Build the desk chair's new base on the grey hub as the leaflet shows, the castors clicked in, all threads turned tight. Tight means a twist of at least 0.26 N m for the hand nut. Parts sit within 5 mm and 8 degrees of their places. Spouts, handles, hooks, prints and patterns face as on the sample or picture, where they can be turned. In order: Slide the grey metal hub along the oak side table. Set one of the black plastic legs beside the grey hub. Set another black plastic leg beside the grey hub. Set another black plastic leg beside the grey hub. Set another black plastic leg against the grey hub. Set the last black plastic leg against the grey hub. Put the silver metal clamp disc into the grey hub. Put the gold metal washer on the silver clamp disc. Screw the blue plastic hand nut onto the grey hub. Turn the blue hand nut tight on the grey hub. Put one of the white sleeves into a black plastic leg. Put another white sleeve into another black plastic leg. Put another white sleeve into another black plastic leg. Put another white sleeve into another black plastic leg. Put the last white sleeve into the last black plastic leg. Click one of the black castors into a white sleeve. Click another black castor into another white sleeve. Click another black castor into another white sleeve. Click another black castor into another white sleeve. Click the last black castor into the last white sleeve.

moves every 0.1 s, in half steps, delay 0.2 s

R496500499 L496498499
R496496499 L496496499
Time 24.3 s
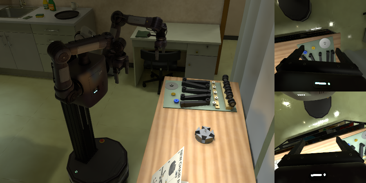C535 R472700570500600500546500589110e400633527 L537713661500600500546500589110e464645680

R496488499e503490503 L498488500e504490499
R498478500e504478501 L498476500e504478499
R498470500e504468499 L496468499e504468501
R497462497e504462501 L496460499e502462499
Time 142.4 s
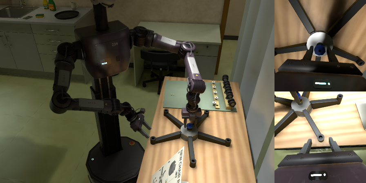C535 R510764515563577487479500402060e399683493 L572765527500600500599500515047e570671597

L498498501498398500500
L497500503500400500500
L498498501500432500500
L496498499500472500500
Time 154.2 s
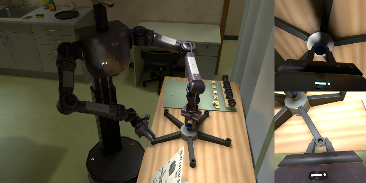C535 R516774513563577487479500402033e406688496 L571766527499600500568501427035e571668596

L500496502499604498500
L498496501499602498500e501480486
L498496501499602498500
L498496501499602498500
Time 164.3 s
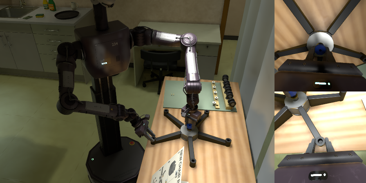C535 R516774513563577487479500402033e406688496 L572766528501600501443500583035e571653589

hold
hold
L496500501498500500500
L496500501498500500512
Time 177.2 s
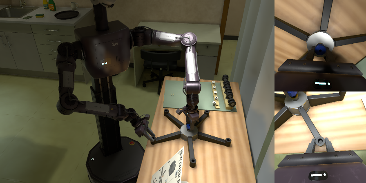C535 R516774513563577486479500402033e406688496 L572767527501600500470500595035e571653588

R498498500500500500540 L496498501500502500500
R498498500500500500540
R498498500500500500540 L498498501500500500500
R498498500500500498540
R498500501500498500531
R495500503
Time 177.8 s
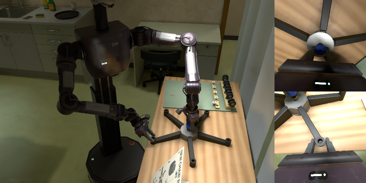C535 R516774513563577486479500402051e406688496 L572767527501600500471500596035e571653588

hold
hold
hold
hold
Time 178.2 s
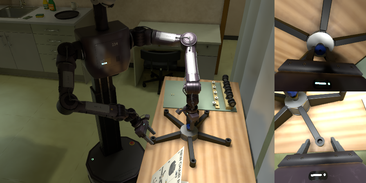C535 R516774513562577487479500402073e406688496 L572767527501600500471500596035e571653588

hold
R493490502 L496498501500506500500
R486478505 L496498501500512500500
R476464504 L498498501500514500500
R470456505 L498498501500514500500
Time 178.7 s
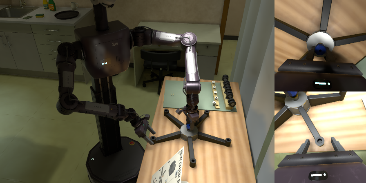C535 R515773513562577487479500402075e405687495 L572766527501600500472500596035e571653588

R474462506
R482474506 L496498501500506500500
R491486502
hold
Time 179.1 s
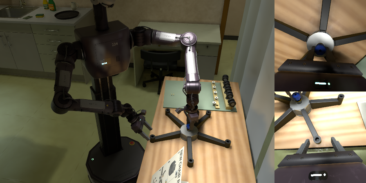C535 R510765515562577487479500402075e399684493 L572766527501600500479500598035e571652588

hold
hold
L498498501500496500500
L498498501500492500500
L498498501500492500500
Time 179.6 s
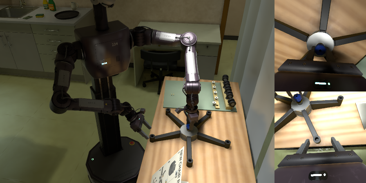C535 R510764515562577487479500402075e399684493 L572766527501600500480500598035e571652588

hold
hold
L498498501
hold
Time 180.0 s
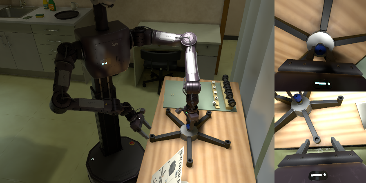C535 R510764515562577487479500402075e399684493 L572767527501600500475500597035e571653588

hold
L498500501
hold
hold
L498500501500502500500
L498500501500504500500
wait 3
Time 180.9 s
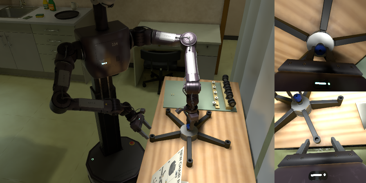C535 R510764515562577487479500402075e399684493 L572767527501600500477500597035e571653588

L498500501500500500515
hold
hold
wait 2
R498498501
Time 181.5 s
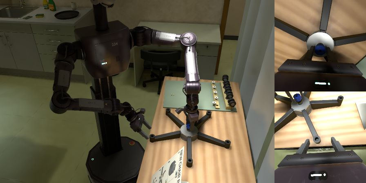C535 R510764515562577487479500402075e399684493 L572767527501600500477500597050e571653588

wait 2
R485498492 L498484501
R468496480501500504500 L501470504500498500488
R441494463501498511500 L511460523500488500500
R421494452503496513500 L525462548500476500500
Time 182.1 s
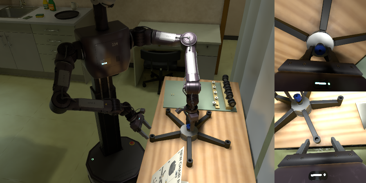C535 R508764513562577487479500402075e396682493 L572765527501600500477500597050e571651589

R409496444502496515500 L539472567500468500500
R402498445504496517500 L546484580500466500500
R398500448504498517500 L550494582500464500500
R395502451502498517500 L551496583500464500500
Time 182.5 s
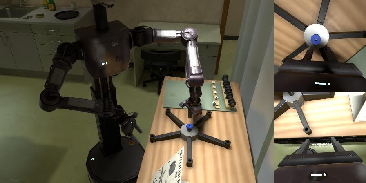C535 R491763502554584490482500402075e382674491 L579758538501600500459500591038e574649604

R393506457502496517500 L550496582500464500500
R392508461504496517500e448466512 L550498582500464500500
R390512469504496517500 L550498582500464498500
R389514472501496519500 L549498584500464498500
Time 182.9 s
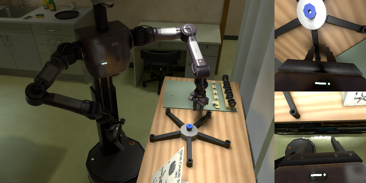C535 R468764492543590493484500401075e368667494 L591758556500600500436500576038e574651621

R387520480501496519500 L550500582500466500500
R386524486502496517500 L551502583500466500500
R386526492502496517500 L550504582500464500500
R387528499502496517500 L550506582500464500500
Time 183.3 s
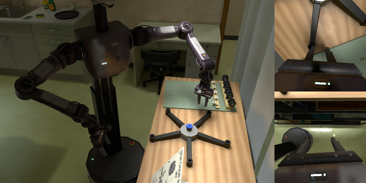C535 R443767487530595496487500401075e356663500 L602758574500600500417500556038e571652633

R387532507501496519500 L550506580500466500500
R388534511501496519500 L550508580500464500500
R391536516502498517500 L550510582500464500500
R393540523502498517500e476494523 L550510582500466498500
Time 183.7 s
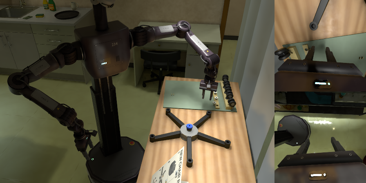C535 R419774488517598499490500400075e347661507 L614760592500600500405500532038e569653640

R399538526500496516500e481494520 L550510582500464498500
R407536526500496516500e484496517 L548510582500464500500
R429528519501498513500 L547510578500466500500
R457518514500498506500 L546508573500470500500
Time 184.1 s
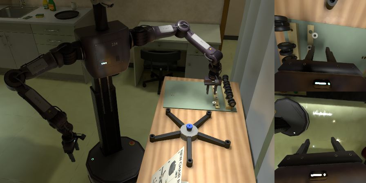C535 R396782493505600500493500400075e342660512 L626762610500600500400500505038e569654640

R480508507 L538506561500474498500
R493502502500500502500 L527506548500478498500
L517504533500486500500
L510500519500492500500
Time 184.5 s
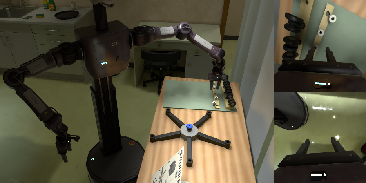C535 R388786495500600500494500400075e341660513 L635765625500600500402500482038e571656635

L504498509
hold
hold
hold
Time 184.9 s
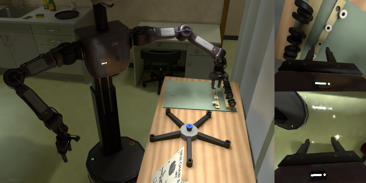C535 R388786495500600500494500400075e341660513 L638765628500600500403500477038e571656633

hold
hold
L496498499
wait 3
L501506496
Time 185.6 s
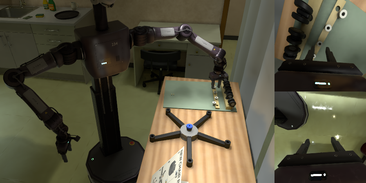C535 R388786495500600500494500400075e341660513 L637765628500600500403500477038e571656633

L502516492
L502528492502500500500
L499534496
L498530500
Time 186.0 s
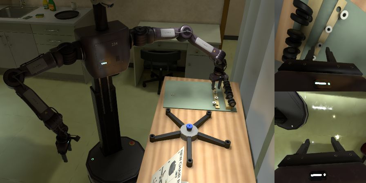C535 R388786495500600500494500400075e341660513 L638769627500600500403500477038e572659630

L498520501
L498510501
hold
hold
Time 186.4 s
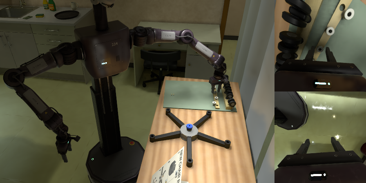C535 R388786495500600500494500400075e341660513 L638775627499600501403500477038e572662627

L496496499500500500462
hold
hold
L498498501
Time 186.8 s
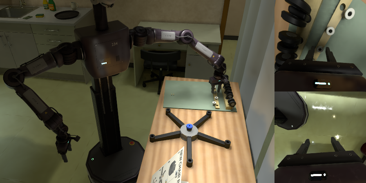C535 R388786495500600500494500400075e341660513 L638774627499600501403500477038e572662627

hold
hold
hold
hold
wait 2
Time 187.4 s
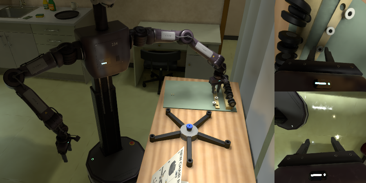C535 R388786495500600500494500400075e341660513 L638774627499600501403500477023e572662627

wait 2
L498482501
L494468499
L470460488500506498500
L441462473500514500500
